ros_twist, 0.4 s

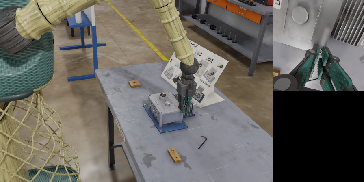R 793 -258 974, 0 0 -100, 100 10 0, 8. Base. Camera 260 -1306 1757, 22 83 -52, 97 -25 3

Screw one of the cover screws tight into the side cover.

twist: {linear: {x: -0.024, y: 0.010, z: 0.000}, angular: {x: -0.02, y: 0.01, z: -2.03}}
gripper: {position: 0.000}
cmd_vel: {linear: {x: 0.000, y: 0.000}, angular: {z: 0.000}}
